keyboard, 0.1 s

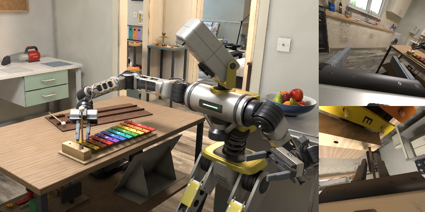R -290 556 1354, 7 67 -74, 100 0 9, 27. L 328 495 1015, -95 7 -31, -31 -8 95, 110. Base. Camera 1492, 1 29 96, 100 -4 0

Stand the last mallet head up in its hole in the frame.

R> a1 r4 w7
